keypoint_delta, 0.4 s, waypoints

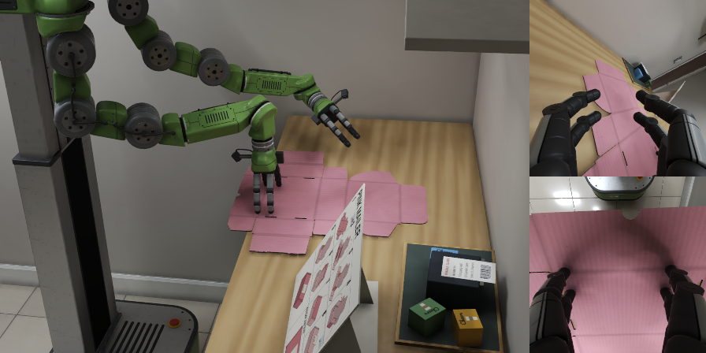R -19 1056 1813, 7 100 -1, 16 0 99, 126, tips 18 -75 146, 18 75 146, -18 74 147, -18 -74 146. L 219 970 2014, 48 28 -83, -43 -75 -50, 49, tips 18 33 147, 18 -33 147, -18 -33 147, -18 33 147. Base. Camera 1931, -1 48 88, 100 3 0

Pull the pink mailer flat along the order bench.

R496501500501501515498498491t502513504i500493502m500500500r500500500 L500500500499497498503504503t500501499i500500500m500500500r500500500 B500500500
